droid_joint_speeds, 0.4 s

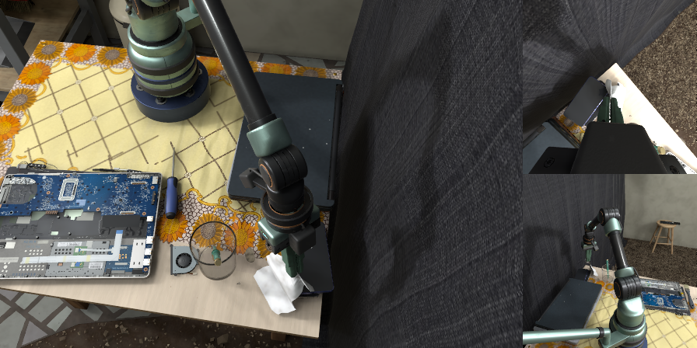R joints 7 40 83 45 -6, 533 -65 106, 20 -2 -98, -2 -100 2, 2. Camera 721 -254 802, -44 30 -85, 59 81 -2

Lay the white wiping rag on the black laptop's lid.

[-0.05, -0.37, 0.14, 0.21, -0.22, 1.00]
